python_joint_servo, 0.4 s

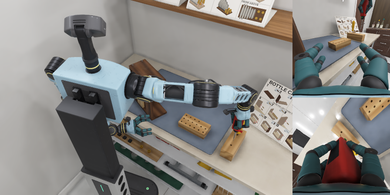R joints 33 117 -71 92 -64 55 122, 250 -641 264, 3 0 -100, 87 49 3, 20, tips 20 -17 128, 19 19 130, -19 16 129, -19 -15 129. L joints 14 16 -103 77 65 46 46, 214 -155 109, 48 -88 0, -88 -48 -1, 86, tips 19 51 131, 19 -51 131, -19 -51 131, -19 51 131. Torso joints 925. Base. Camera -637 -592 1291, 63 32 -71, 38 -92 -8
right.servo_j([0.578, 2.036, -1.242, 1.602, -1.110, 0.965, 2.127])
right.gripper.move(0.020)
right.move_thumb(0.020, -0.017, 0.128)
right.move_index(0.019, 0.019, 0.130)
right.move_middle(-0.019, 0.016, 0.129)
right.move_ring(-0.019, -0.015, 0.129)
left.servo_j([0.239, 0.278, -1.791, 1.340, 1.132, 0.798, 0.811])
left.gripper.move(0.086)
left.move_thumb(0.019, 0.051, 0.131)
left.move_index(0.019, -0.051, 0.131)
left.move_middle(-0.019, -0.051, 0.131)
left.move_ring(-0.019, 0.051, 0.131)
torso.move(0.925)
base.move(0.000, 0.000, 0.000)

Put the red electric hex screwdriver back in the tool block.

right.servo_j([0.559, 1.993, -1.260, 1.589, -1.126, 0.922, 2.142])
right.gripper.move(0.005)
right.move_thumb(0.018, 0.012, 0.112)
right.move_index(0.021, -0.027, 0.094)
right.move_middle(-0.017, -0.027, 0.096)
right.move_ring(-0.017, 0.028, 0.093)
left.servo_j([0.240, 0.278, -1.792, 1.338, 1.131, 0.799, 0.813])
